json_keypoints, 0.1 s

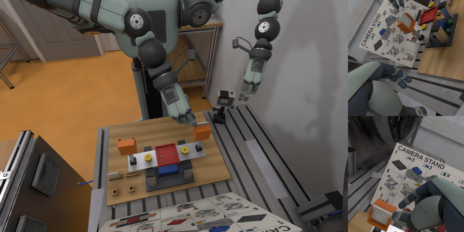R 552 73 265, 7 47 -88, 99 -10 3, 2, tips 13 29 104, 14 51 105, 5 38 53, -8 36 47. L 436 295 224, 0 1 -100, -86 52 0, 44, tips 13 -11 104, 20 -68 105, 5 -68 105, -8 -34 55. Base. Camera 844 -40 635, -65 13 -75, 20 98 0
{"right": {"points": [543.9, 16.3, 370.7, 541.5, 74.1, 265.0, 563.5, 72.0, 265.7], "thumb": [13.0, 29.4, 104.3], "index": [13.5, 50.6, 105.2], "middle": [5.0, 37.8, 53.2], "ring": [-8.3, 35.9, 46.7]}, "left": {"points": [436.1, 293.7, 344.3, 408.6, 311.1, 224.4, 463.7, 277.9, 224.2], "thumb": [12.7, -10.8, 104.2], "index": [20.2, -68.0, 105.4], "middle": [5.1, -67.6, 104.7], "ring": [-8.2, -34.1, 55.1]}, "base": [0.0, 0.0, 0.000]}

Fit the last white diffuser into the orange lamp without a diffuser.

{"right": {"points": [546.8, -31.4, 382.2, 541.1, 16.8, 271.8, 565.8, 15.0, 272.5], "thumb": [13.0, 26.9, 104.3], "index": [13.3, 51.7, 105.3], "middle": [5.0, 36.9, 56.2], "ring": [-8.3, 33.8, 51.7]}, "left": {"points": [435.8, 293.0, 344.6, 408.3, 310.6, 224.8, 463.6, 277.3, 224.5], "thumb": [13.0, -10.7, 104.2], "index": [20.1, -68.2, 105.4], "middle": [5.1, -67.8, 104.7], "ring": [-8.2, -34.1, 55.2]}}
